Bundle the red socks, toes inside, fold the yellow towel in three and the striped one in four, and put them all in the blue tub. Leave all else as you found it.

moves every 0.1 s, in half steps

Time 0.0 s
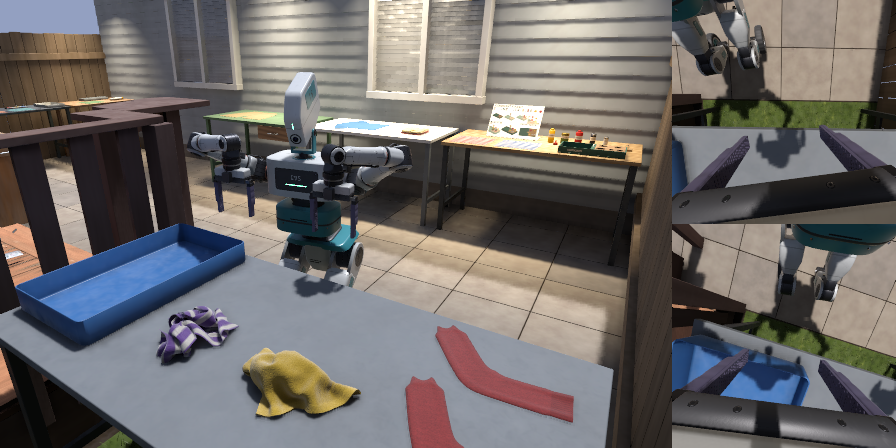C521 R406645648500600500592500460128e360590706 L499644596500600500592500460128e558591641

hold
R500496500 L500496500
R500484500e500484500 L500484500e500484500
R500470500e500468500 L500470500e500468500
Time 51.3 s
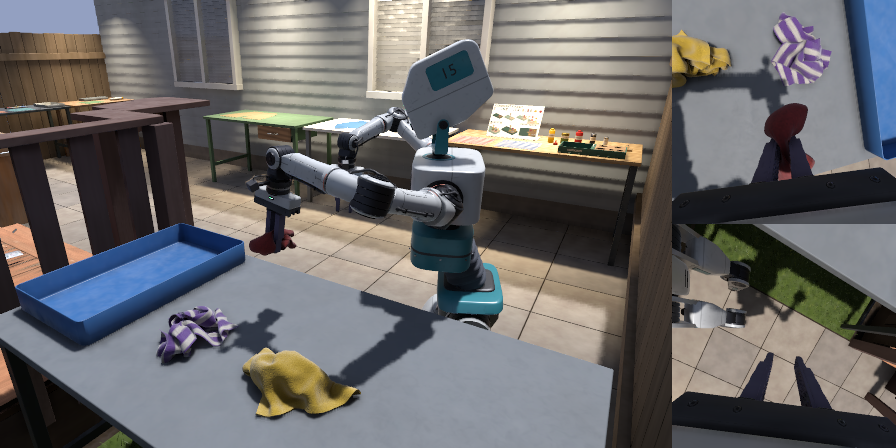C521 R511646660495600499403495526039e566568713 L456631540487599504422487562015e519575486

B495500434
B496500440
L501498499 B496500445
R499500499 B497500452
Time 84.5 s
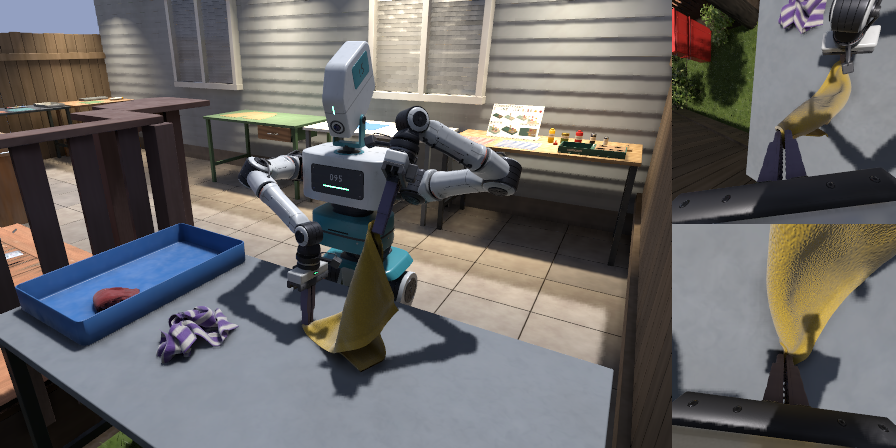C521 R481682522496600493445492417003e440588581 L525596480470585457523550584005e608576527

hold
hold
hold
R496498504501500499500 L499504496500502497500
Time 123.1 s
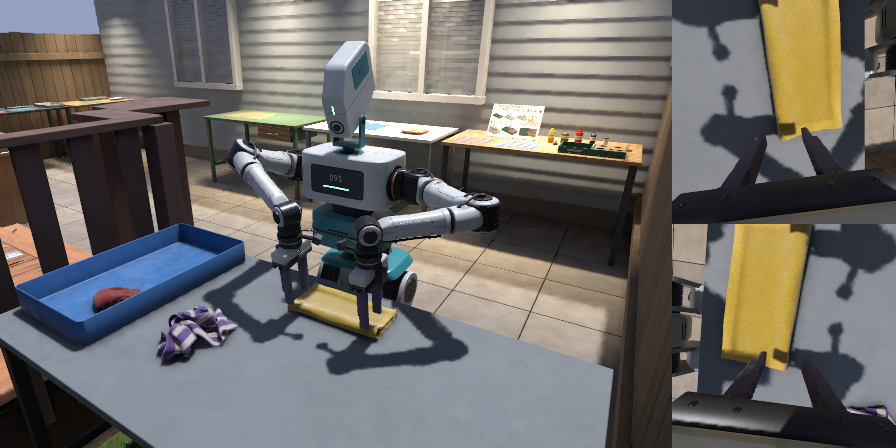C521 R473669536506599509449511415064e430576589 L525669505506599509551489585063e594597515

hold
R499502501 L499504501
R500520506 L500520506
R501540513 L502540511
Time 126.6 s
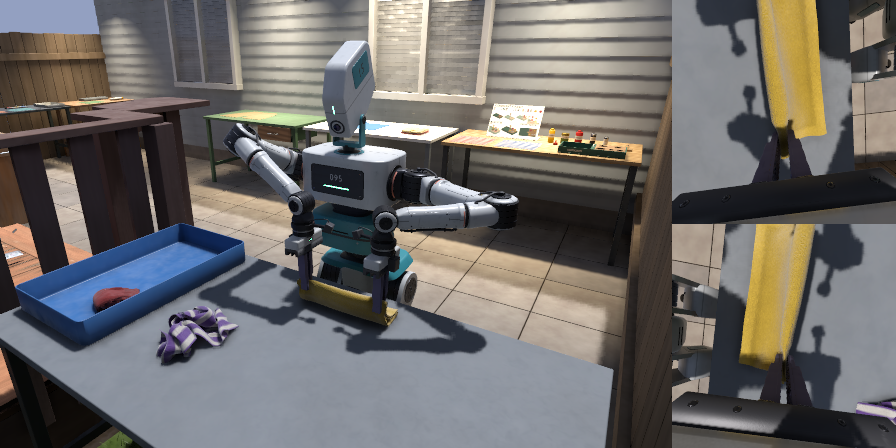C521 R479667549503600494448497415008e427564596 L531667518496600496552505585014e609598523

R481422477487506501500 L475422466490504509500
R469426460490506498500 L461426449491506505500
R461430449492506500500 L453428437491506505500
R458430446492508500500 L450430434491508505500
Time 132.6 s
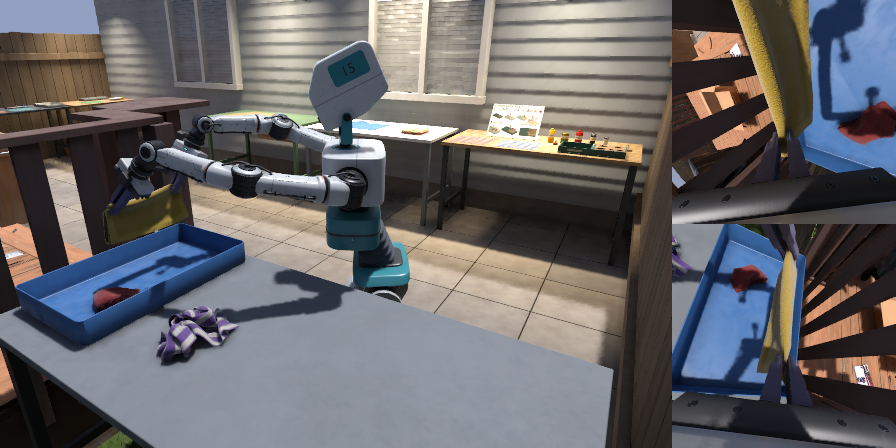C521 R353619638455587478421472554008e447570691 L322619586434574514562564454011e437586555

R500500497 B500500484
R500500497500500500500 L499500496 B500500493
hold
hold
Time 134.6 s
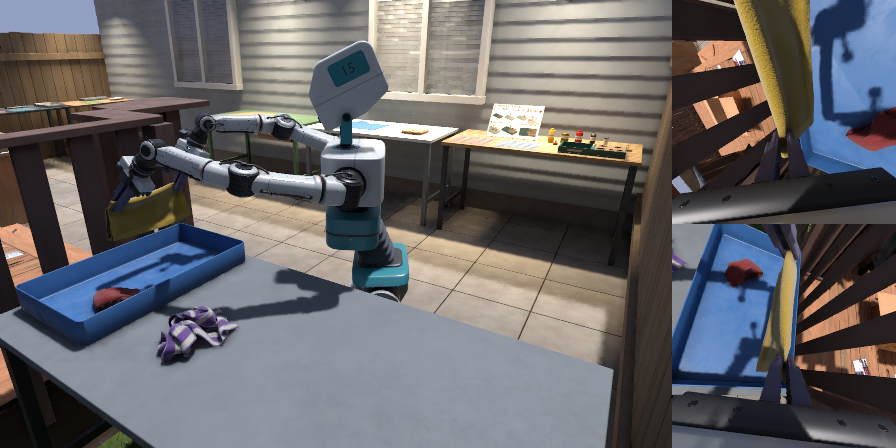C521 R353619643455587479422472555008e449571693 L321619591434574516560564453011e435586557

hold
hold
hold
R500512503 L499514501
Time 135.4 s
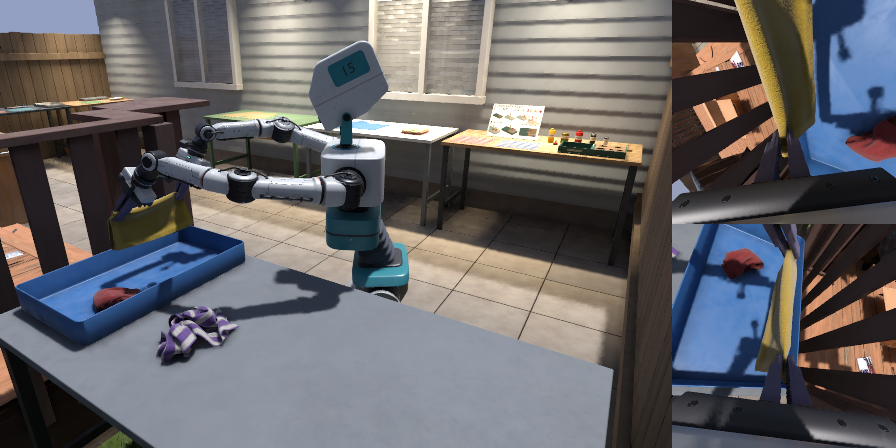C521 R353630644456588481422473556008e447575695 L320630593435574516560564452011e434592556

R508586503503502492500 L504586504499502496500
R522580491503502486500 L521580494498502489500
R538572479505502482500 L538574479494500481500
R554562467506500480500 L552562465491500473500
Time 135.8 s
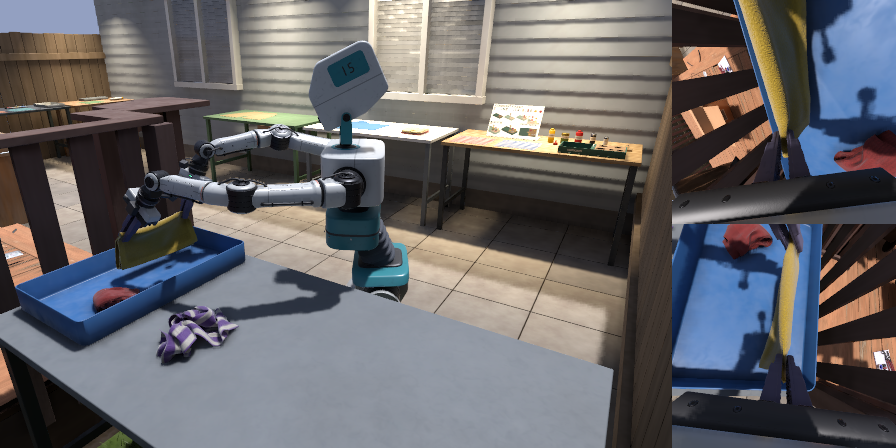C521 R357648643465592484420479556008e445582693 L324648592441579515565558450011e434598554

R564554460507500478500 L563554459490500468500
R568548456507500478500 L567548458490500466500
R567546455506502480500 L568548456490498466500
R563552459505500485500 L564552457489498467500
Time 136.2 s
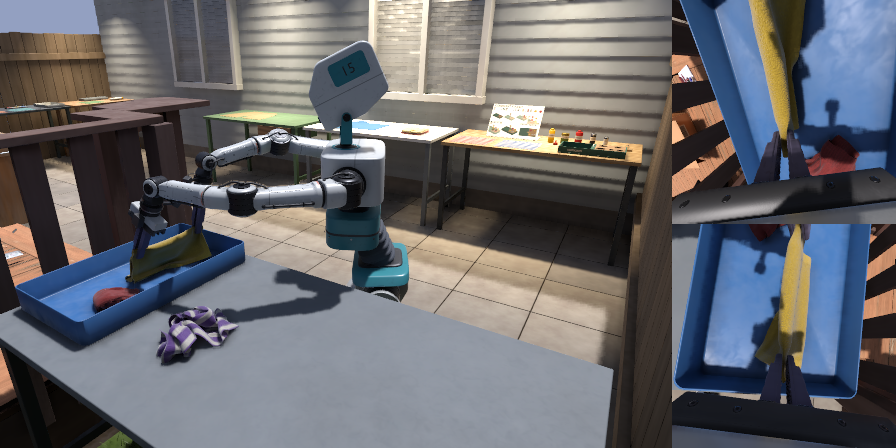C521 R372659633479597489418489556008e445585686 L338659583462592509576537447011e435599551

R560560461505500487500 L560560461487500468500
R552564465503500489500 L554564467488500473500
R547560471502500490500 L547562471490498477500
R536546477502500493500 L534548477492498483500
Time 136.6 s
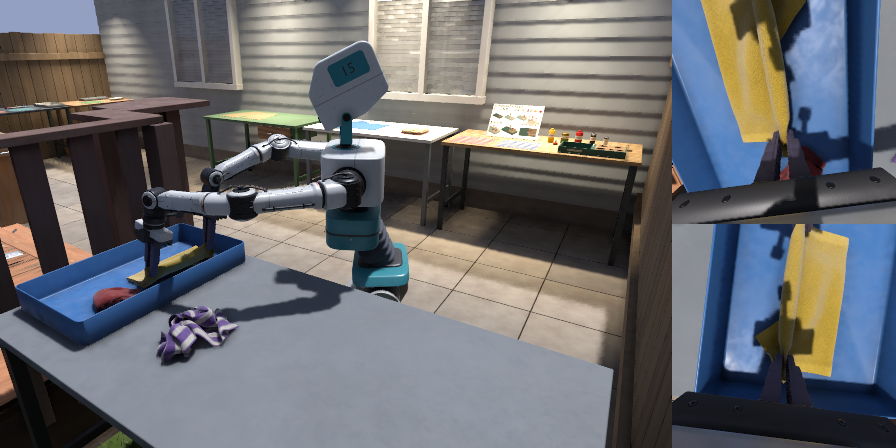C521 R383673626487599492417494555008e445590682 L350673575481598501582516445011e435603552

R523532484502500496508e503506486 L523530487493500487510
R510516493 L512514492496500493505
hold
hold
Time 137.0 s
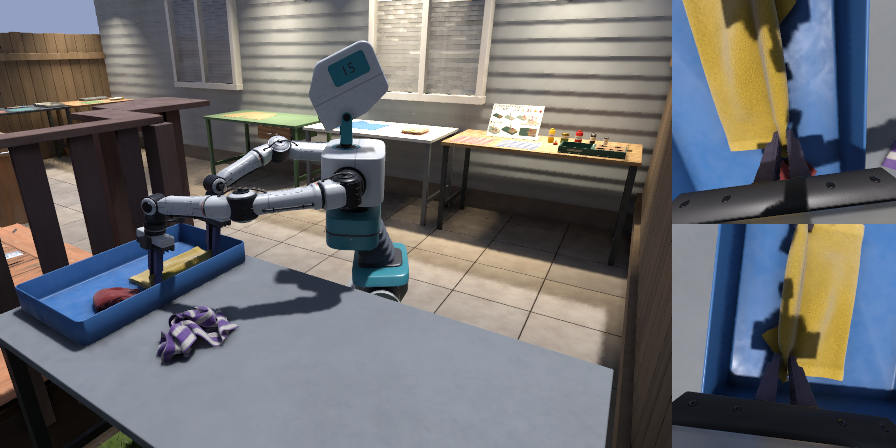C521 R387677624489599493417495555016e445591680 L353677573487599498583510445011e434605554

hold
L500500500500500500497
hold
R500500500
R500500500500500500540 L500500500500500500540
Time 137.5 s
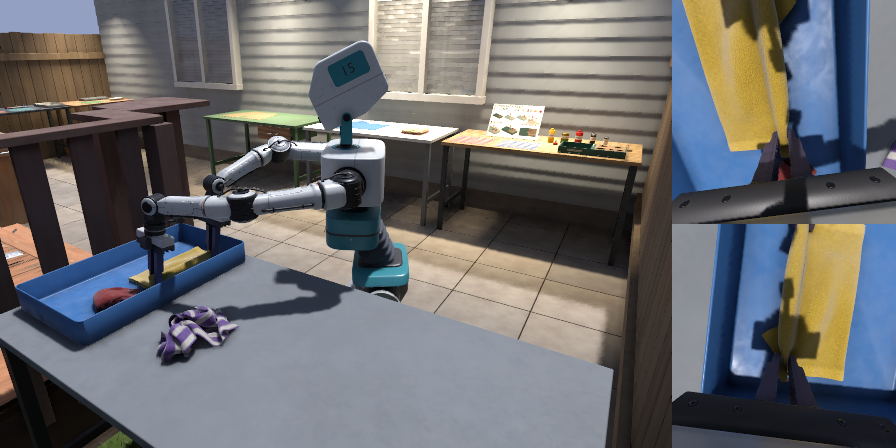C521 R387677624489599493417495555016e445591680 L353677573487599498583510445015e434605554

R501498499500500500540 L501498499500500500540
R504498499500500500540 L504496499500500500540
R510498493500500500540 L510496493500500500540
R515498489500500500540 L515498489500500500526
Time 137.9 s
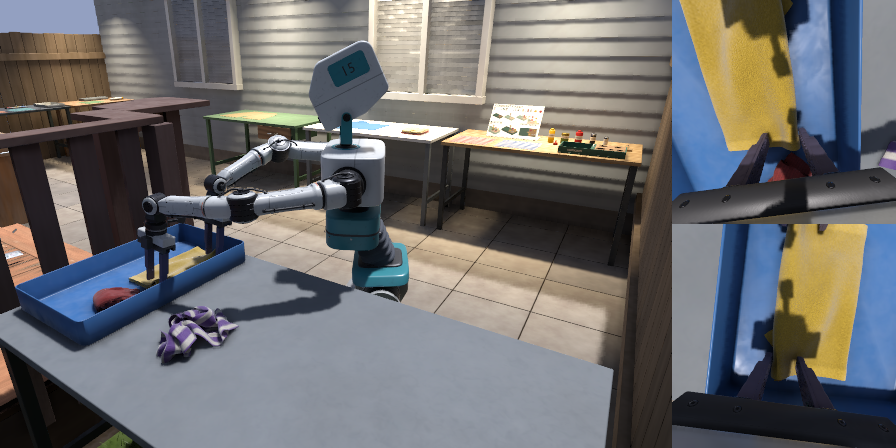C521 R388677623489599493417495555054e445590681 L355677572487599498583509445055e435604552

R516496488500500500521 L515498489
R513494491 L514496492
R512488492 L513488493
R513482493 L510482493
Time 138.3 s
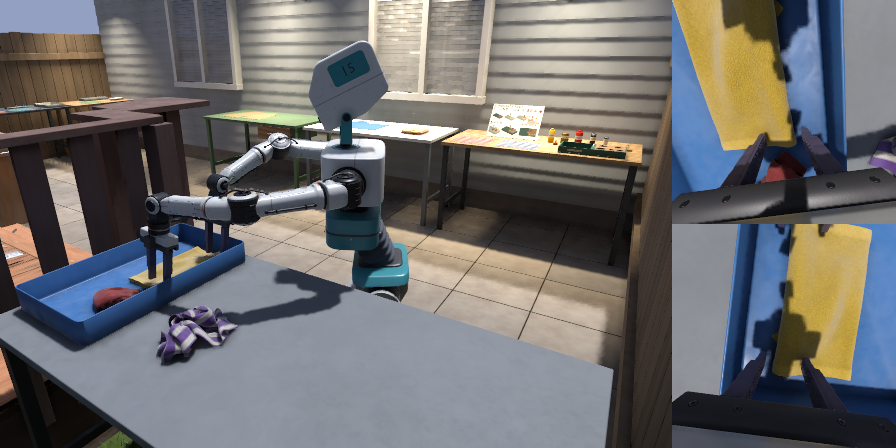C521 R391675621489599493417495555064e445588681 L358675570487599498583510445064e437603546

R507486496 L506486495
hold
hold
hold
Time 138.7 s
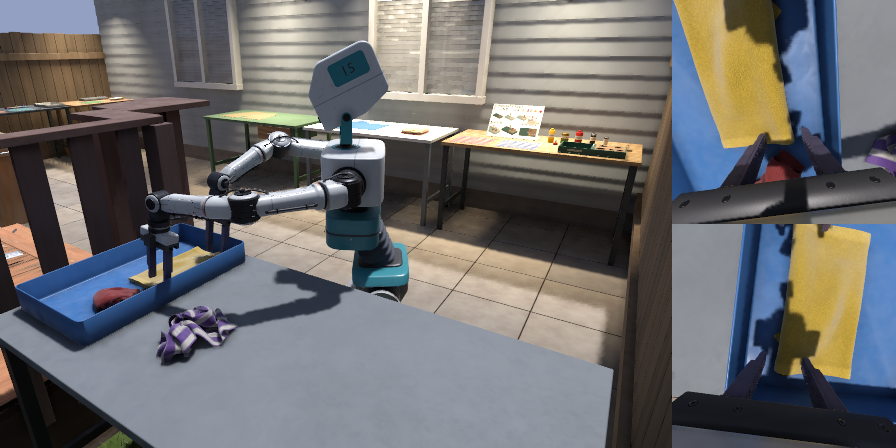C521 R392674621489599493417495555064e445586681 L358674569487599498583510445064e437603545

R499502501500498503500 L499502501494498503500
R494506503 L497504503487498504500
R493518504 L496516504487498504500
R496530501500500503500 L497530503491498502500
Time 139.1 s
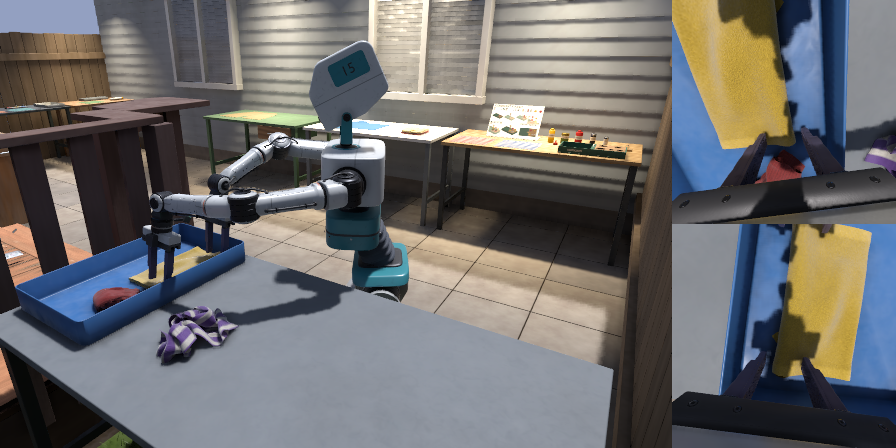C521 R391676621488599493416494555064e445587681 L358676570485598490584507446064e437603547

R497530500 L499532499
R499522501500498500468 L497522500500500500468
R488512508 L488512508500500500500
R478506515500500500460 L478506515500500500460
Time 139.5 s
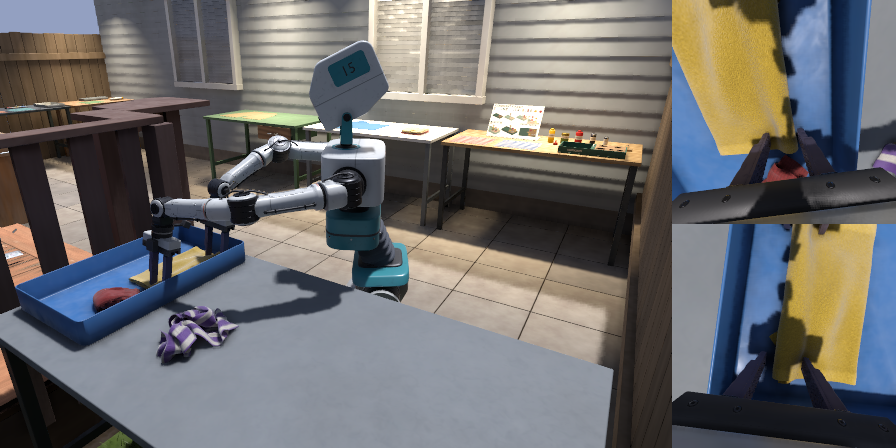C521 R389680622487599493416493554059e445590681 L356680571485598490584507446039e436605549

R474504519500500500460 L475504517500500500460
R477502516500500500460 L477504516500500500490
R487502509500500500490 L484504509499500499494
R494502503501500499494 L493504504499500499494
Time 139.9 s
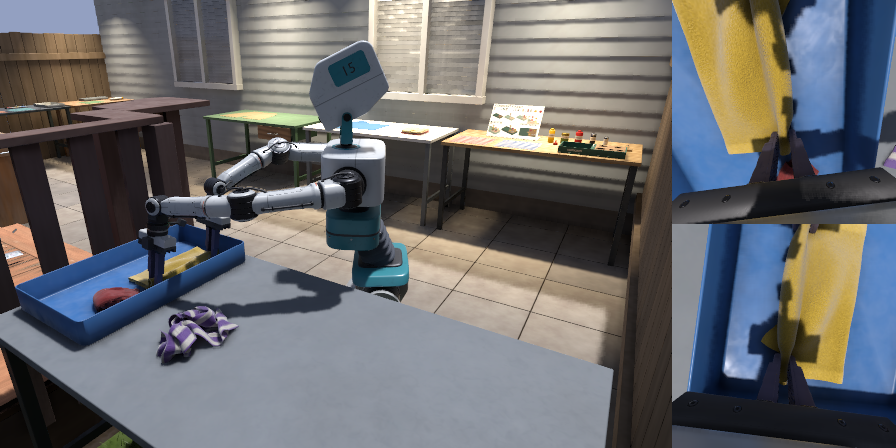C521 R385680625487599492416493554013e444592681 L352680574485598489584507446018e433606559

R499502501501500499494 L497504500500500500491
R500504500500500500494 L499504499501500501491
R499502501500500500491 L500504500500500500491
R500502500500500500494 L501504499499500499495
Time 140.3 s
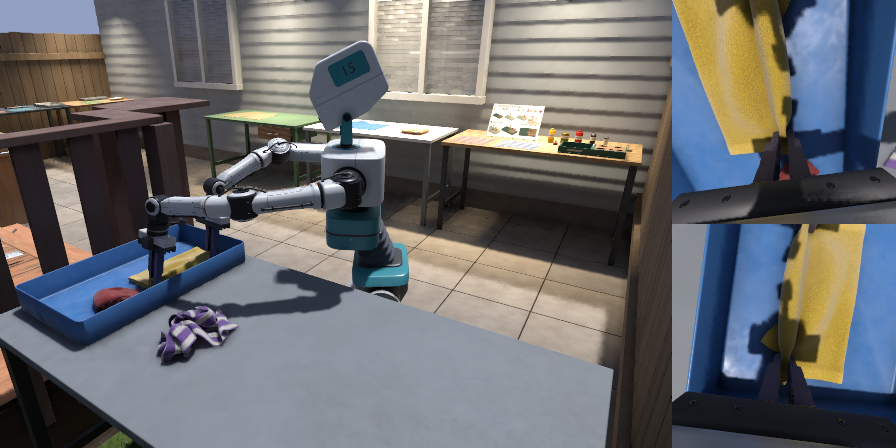C521 R385680625487599493416493554012e444593681 L352680574485598490584507446012e433606559

R500504500500500500494 L500504497500500500494
R500502500500502500494 L500504497500500500494
R500502500501502499494 L500504497500500500494
R500502500501500499494
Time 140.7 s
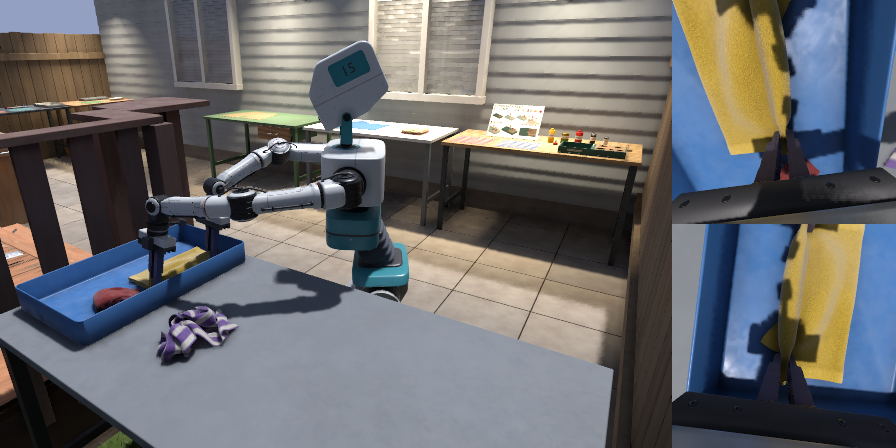C521 R385680625487599493416493554012e445593681 L352680574484598490584508446011e433606558

R500504500500500500494 L500504497499500499495
L500504497499500499495
R500502500 L501504499500500500495
hold
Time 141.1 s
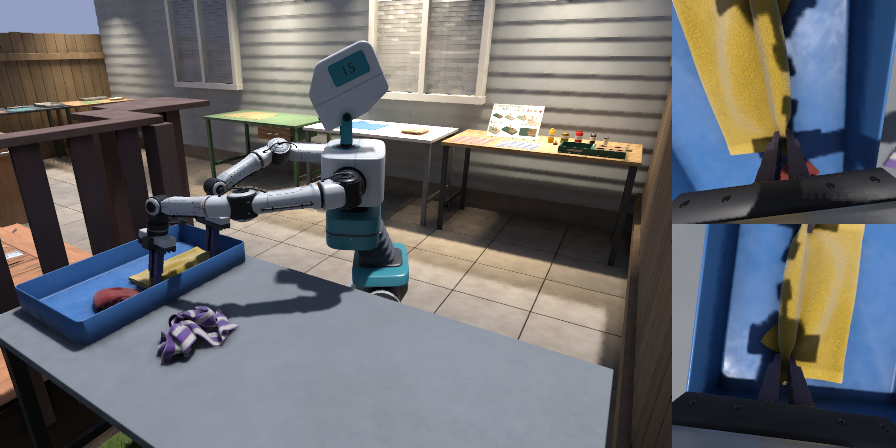C521 R385680625487599493416493554012e444592681 L352680574485598489584507446010e433606559

L500504497
hold
hold
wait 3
R496490504 L496492501503500503500
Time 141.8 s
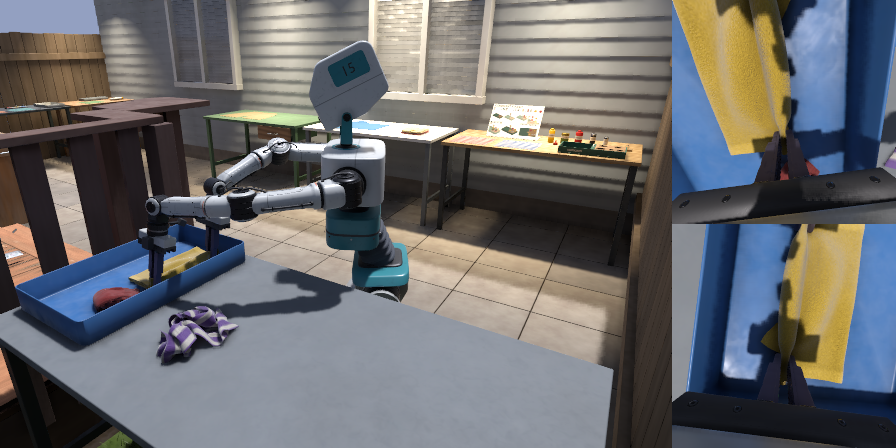C521 R385680625487599493416493554012e445592681 L352679574484598490584508446010e433606558

R490474507 L488474505507502505500
R480450513499500501500 L478450512514502509500
R471430519496500504500 L471432519518504513500
R465422524495502507500 L462422524519504518500
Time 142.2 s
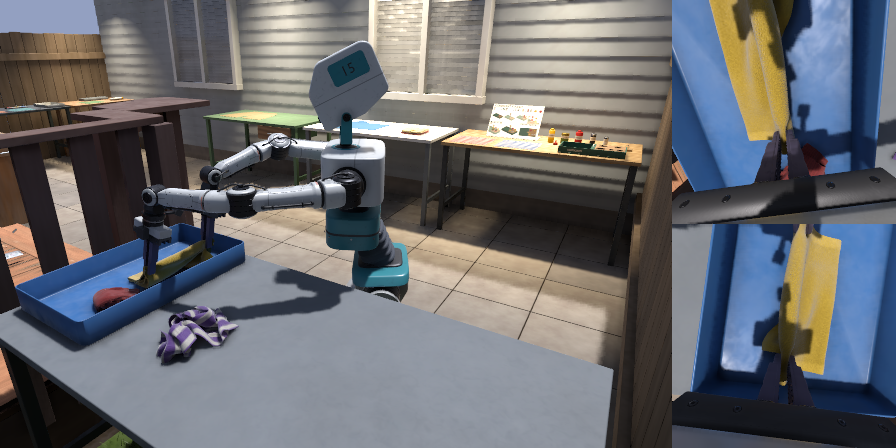C521 R379668628485598491417492555012e445588683 L347668577477597501581520445010e434602555

R458424528495502510500 L456424529517502522500
R451428532494502514500 L448428532513502526500
R446430536494500517500 L445430534509502527500
R445432537494500517500 L443430536507500529500
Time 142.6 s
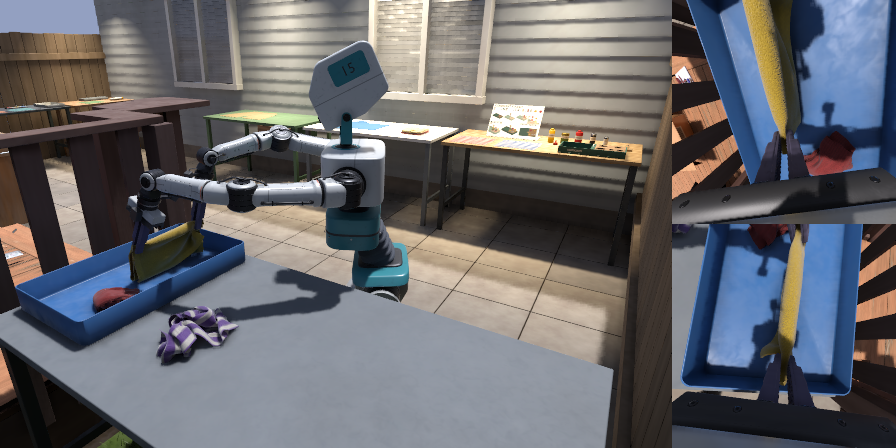C521 R369652635475596487418486555011e445582689 L335652585459591510575539447010e434597554

R443432536494500517500 L443432536509500530500
R448434535495500518500 L448434535509500530500
R452438533496502517500 L452440531507500529500
R465452524498502513500 L464452523506500521500
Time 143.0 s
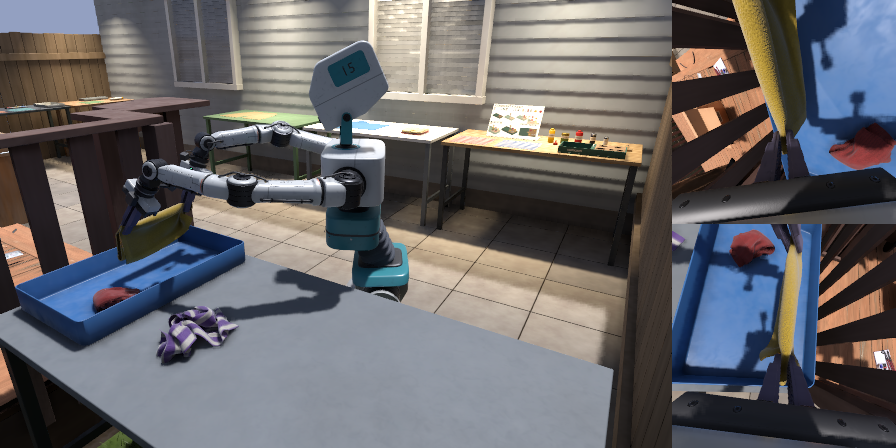C521 R358638643464592483420479557011e446578693 L325638592442580515565557450010e434594556

R475470515 L474470513504500516500
R487484507500500503500 L487486504502500509500
R497496503500500503500
L499500499
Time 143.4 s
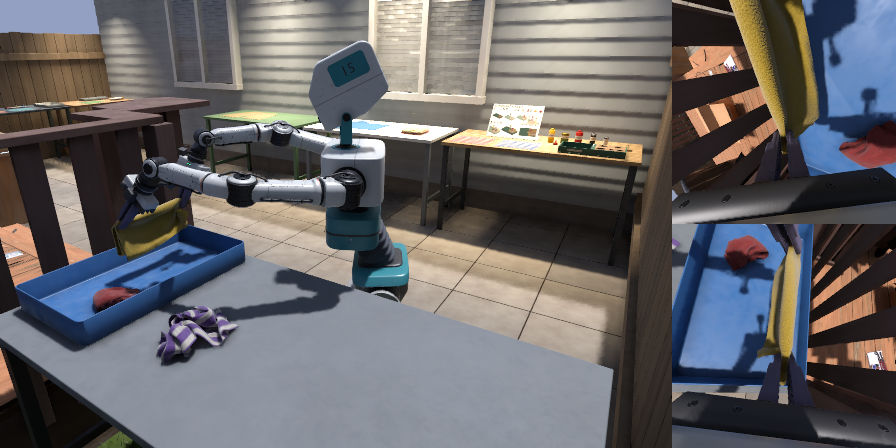C521 R355635644461591483421477557011e446577693 L322635593438577516562561451010e434593556

hold
hold
hold
hold
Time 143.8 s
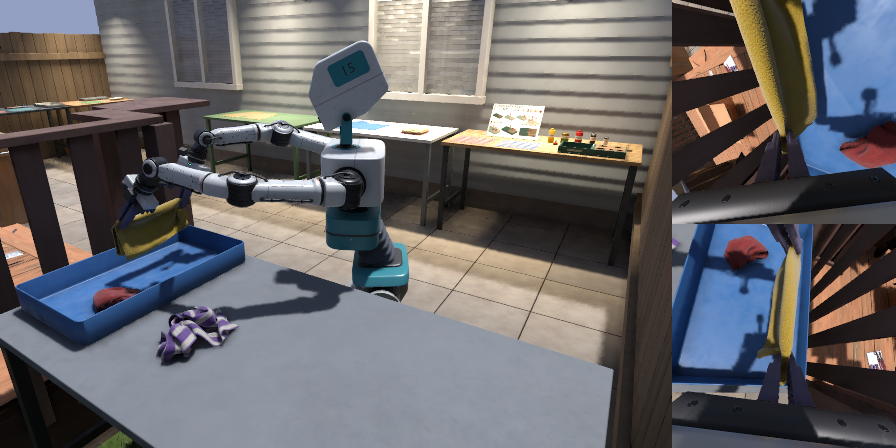C521 R355635644461591483421477557011e446577693 L322635593438577516562561451010e434593556

hold
hold
hold
hold
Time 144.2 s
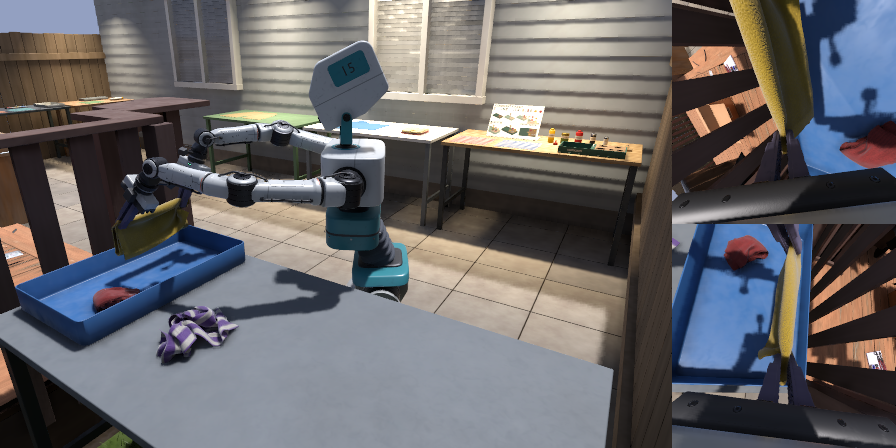C521 R355635644461591483421477557011e446577693 L322635593438577516562561451010e434593556

hold
hold
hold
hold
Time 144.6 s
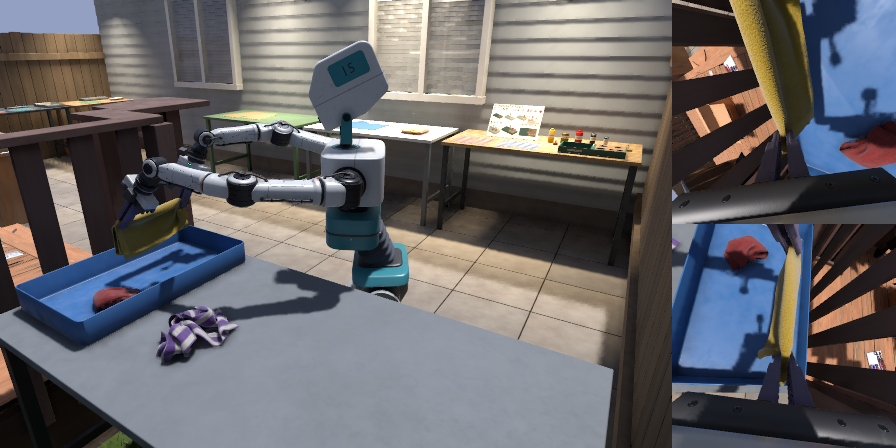C521 R355635644461591483421477557011e446577693 L322635593438577516562561451010e434593556

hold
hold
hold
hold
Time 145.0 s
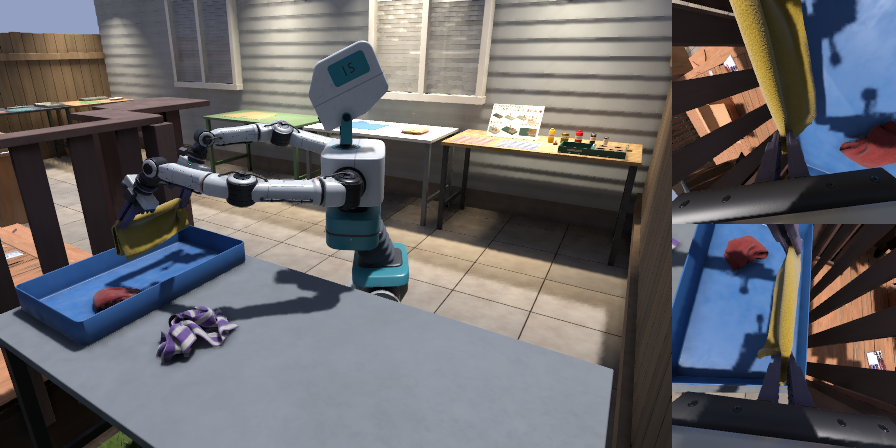C521 R355635644461591483421477557011e446577693 L322635593438577516562561451010e434593556

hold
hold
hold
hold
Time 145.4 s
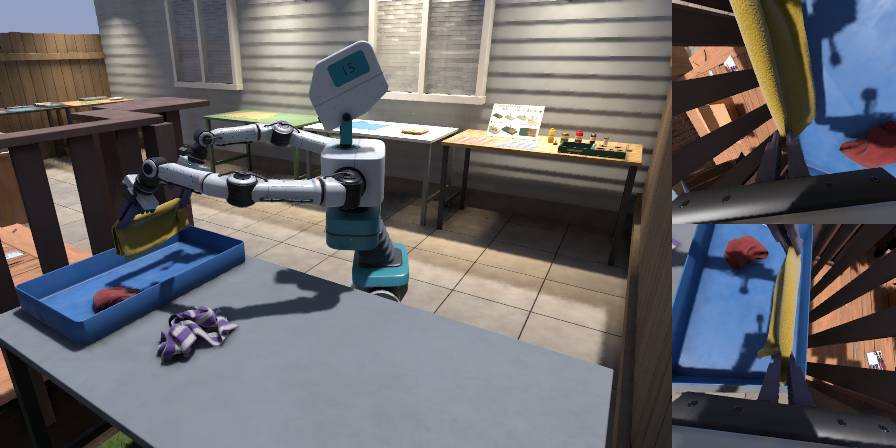C521 R355635644461591483421477557011e446577693 L322635593438577516562561451010e434593556

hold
R512500492500500497500 L510502491497500497500
R526502484502500496500 L526504481498500491500
R547504471502500493500 L547504468496500484500
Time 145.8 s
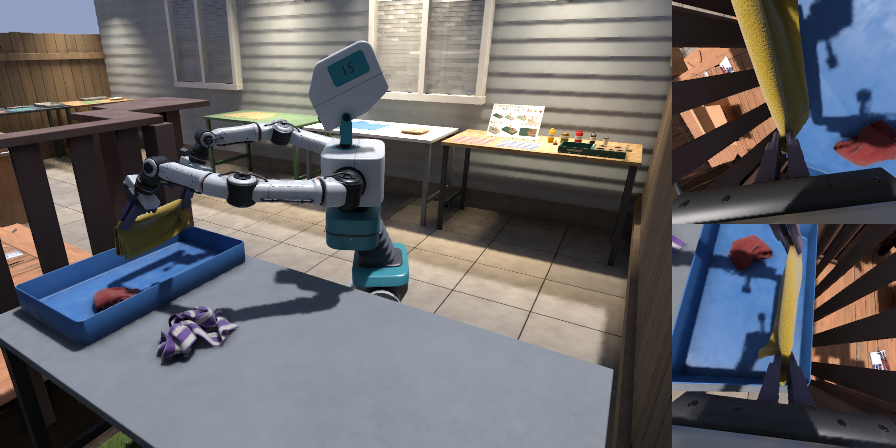C521 R359636641463592484420478557011e447576693 L326635591441579515565557450010e435593554

R562506462503500489500e511472498 L563506459495500480500
R574506454505500487500 L573510452492500477500
R577508451503500486500 L579510447491500473500
R577508451503500486500 L579510447493500471500
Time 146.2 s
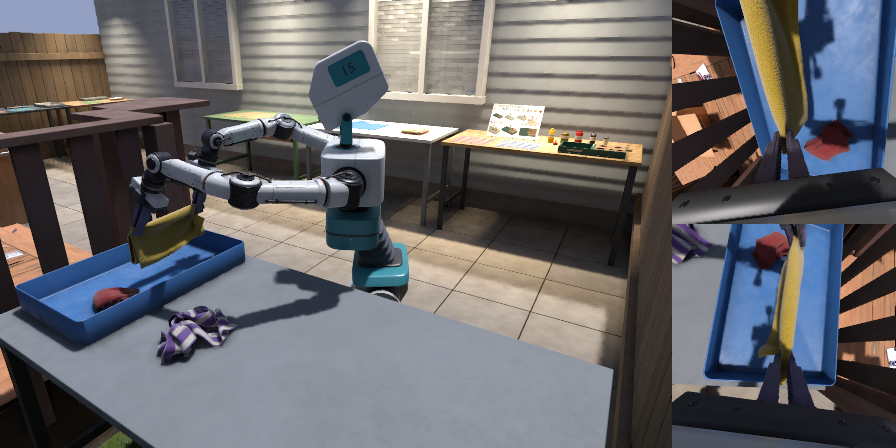C521 R375637631472595486419484556011e449570692 L342637580456589511573543447010e438591544

R577508451503500486500 L580510448493500471500
R577508448503498486500 L580510448490498471500
R574508451502498485500 L579510450490498471500
R564514460503500486500 L567516458493500474500
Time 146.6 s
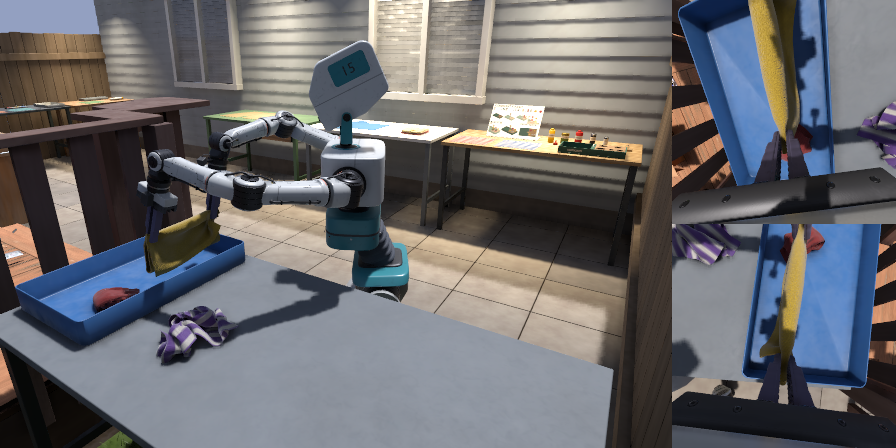C521 R391639621482598489417491555011e450568687 L358639570473596505580525446010e442589536

R547524471503500489500 L549526468495500477500
R515542489502500490500 L517542489497500481500
R484554509502500493500 L485554511498500489500
R461558528502500496500 L461560528499500499500
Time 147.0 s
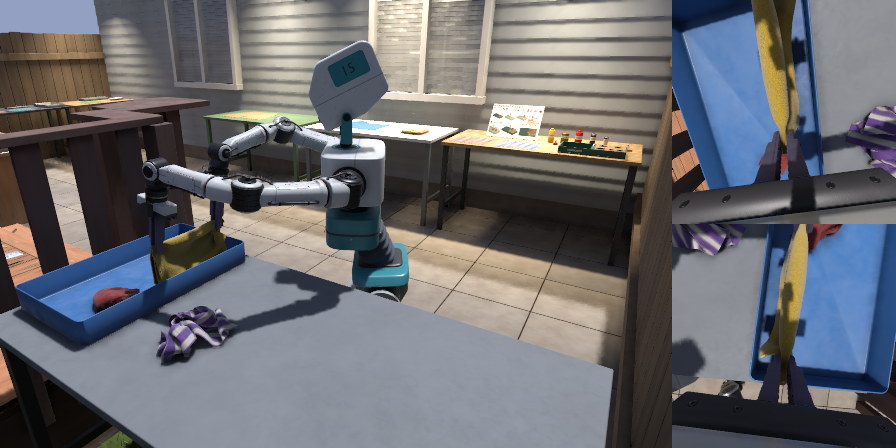C521 R393649620488599491417495555011e449572683 L359649569484599504583515446010e441591539

R446556536503500500500 L448556535500500508500
R439550540501500504500 L440548539501500516500
R437544541498500507500 L437544541505500520500
R442544540497500508500 L443542539506500521500
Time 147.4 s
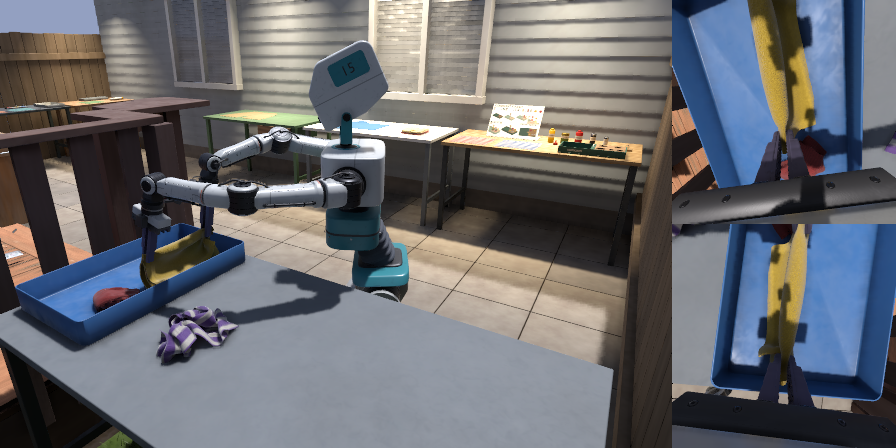C521 R381658627486599491417493555011e446582684 L348658576475597505581523446010e436597549

R449546533497500508500 L448540535505500523500
R455548528498500510500 L455540528505500523500
R461548525497500511500 L461542525506500521500
R465546524495500513500 L464540523506502519500
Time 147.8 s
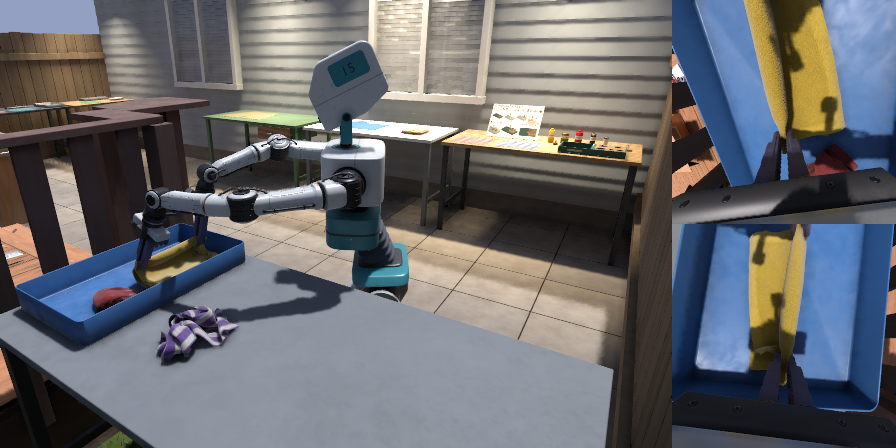C521 R370670635478597489417488555011e444590686 L337669584459591509575539447010e435604551

R468542521495502510500 L468536521505502517500
R477534516498502507500 L475528515504500513500
R484522509500500506510 L484518509502500509510
R491508505498500504507 L491508505503500506508
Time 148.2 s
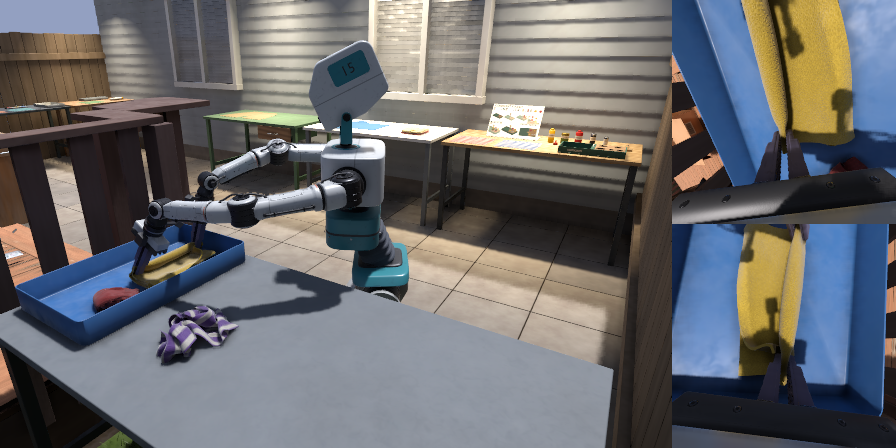C521 R366677637473595487418485556011e443595688 L332674587452587511572547448010e435608553

R497502503
hold
hold
R500500500500500500497
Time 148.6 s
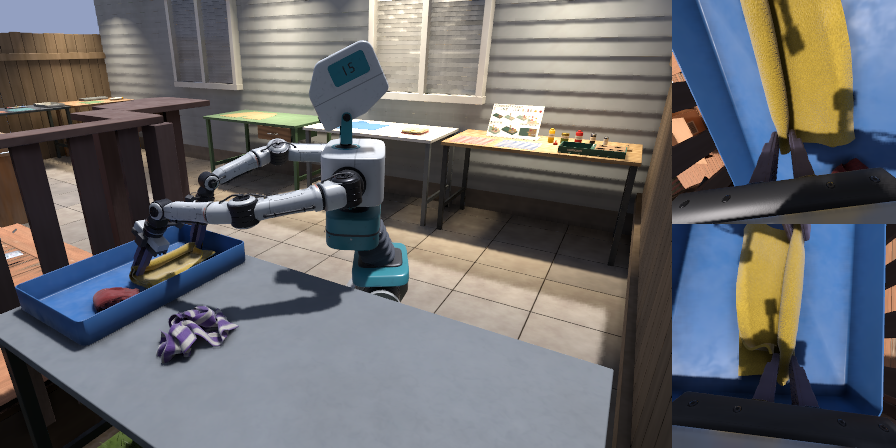C521 R365677638473595486419485556016e443595689 L332674587451586512571547448018e435609552

hold
hold
R499500501500500500519 L500500500500500500518
R493498504 L493496504
R487494509501500501532 L487492509500500500530
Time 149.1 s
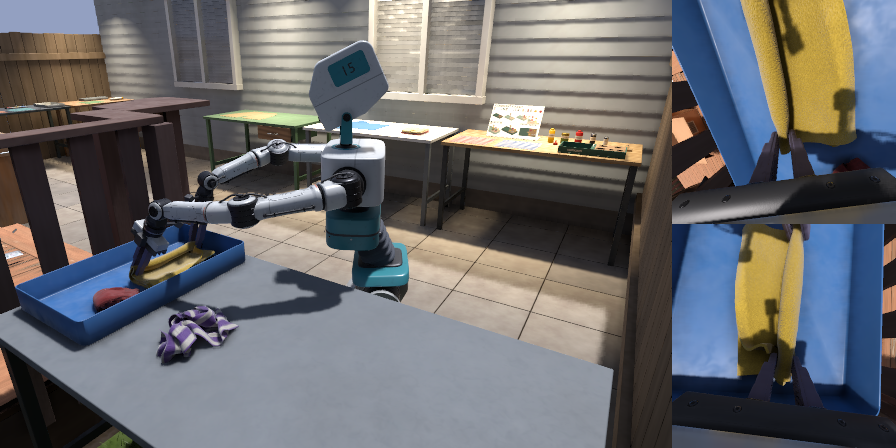C521 R364676638473595486419485556037e443595689 L331674587451586512571547448020e435609553

R480486513500500503500 L480486516503500506500
R475480515500500506500 L474480516502500511520
R480480513500500506500 L478480512502500511500
R484484509498500504500 L485484511502500509500
